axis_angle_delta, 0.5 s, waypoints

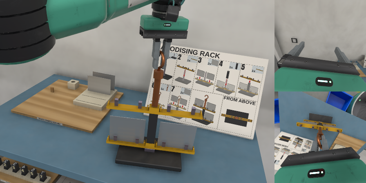R 262 -842 311, 0 0 -100, -30 96 0, 11. L 385 439 743, 94 -34 -7, -34 -94 -1, 110. Base. Camera -335 -818 529, 89 4 -46, 8 -99 7

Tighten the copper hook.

right position: 0.0 0.1 0.0; rotation: -0.01 0.01 -1.00 61.8; gripper: 1.0
left position: 0.0 0.0 0.0; rotation: -0.99 0.09 -0.08 0.1
base: 0.0 0.0 0.0
